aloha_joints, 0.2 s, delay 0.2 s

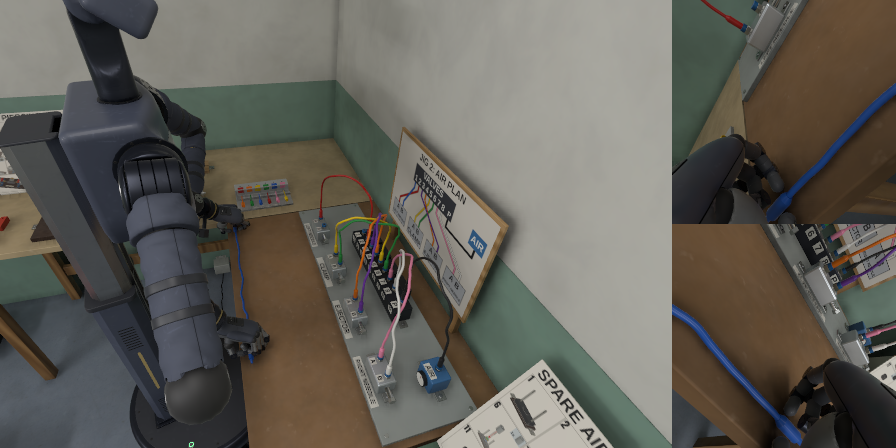R joints -6 60 -86 130 -39 -96 98, 160 -292 -1, -1 -35 -94, 98 -18 6, 11, tips 17 29 106, 17 65 108, 6 44 74, -10 40 66, -22 39 59. L joints 38 47 -120 128 -22 -97 95, 254 209 -2, 10 33 -94, -99 15 -5, 11, tips 17 -28 106, 18 -65 108, 6 -43 74, -10 -41 66, -21 -39 59. Torso joints 787. Base. Camera 97 -815 843, 38 68 -63, 89 -46 4
[0.659, 0.818, -2.092, 2.234, -0.390, -1.691, 1.649, 0.11, 0.017, -0.028, 0.106, 0.018, -0.065, 0.108, 0.006, -0.043, 0.074, -0.010, -0.041, 0.066, -0.021, -0.039, 0.059, -0.105, 1.054, -1.501, 2.269, -0.682, -1.673, 1.709, 0.11, 0.017, 0.029, 0.106, 0.017, 0.065, 0.108, 0.006, 0.044, 0.074, -0.010, 0.040, 0.066, -0.022, 0.039, 0.059, 0.787, 0.000, 0.000, 0.000]

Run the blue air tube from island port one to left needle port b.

[0.659, 0.818, -2.092, 2.233, -0.390, -1.690, 1.650, 0.03, 0.017, -0.033, 0.106, 0.018, -0.058, 0.108, 0.006, -0.043, 0.074, -0.010, -0.041, 0.066, -0.021, -0.039, 0.059, -0.105, 1.055, -1.501, 2.270, -0.682, -1.672, 1.709, 0.03, 0.018, 0.033, 0.106, 0.018, 0.058, 0.108, 0.006, 0.044, 0.074, -0.010, 0.040, 0.066, -0.021, 0.039, 0.058, 0.787, 0.000, 0.000, 0.000]
